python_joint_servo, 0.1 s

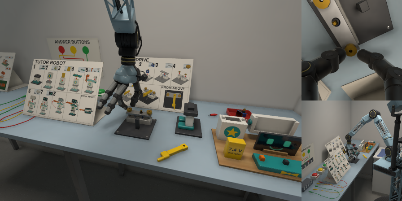R joints 20 40 31 107 -27 44 -142, 684 45 96, -6 1 -100, -98 20 6, 18, tips 0 -22 176, 30 124 157, 0 20 178, -30 125 157. Torso joints 491. Base. Camera 246 -341 369, 78 48 -41, 53 -85 0
arm.servo_j([0.351, 0.693, 0.548, 1.866, -0.470, 0.772, -2.481])
arm.gripper.move(0.018)
arm.move_thumb(0.000, -0.022, 0.176)
arm.move_index(0.030, 0.124, 0.157)
arm.move_middle(0.000, 0.020, 0.178)
arm.move_ring(-0.030, 0.125, 0.157)
torso.move(0.491)
base.move(0.000, 0.000, 0.000)

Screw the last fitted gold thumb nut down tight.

arm.servo_j([0.358, 0.697, 0.561, 1.865, -0.487, 0.779, -2.532])
arm.gripper.move(0.019)
arm.move_thumb(0.000, -0.022, 0.175)
arm.move_index(0.030, 0.124, 0.158)
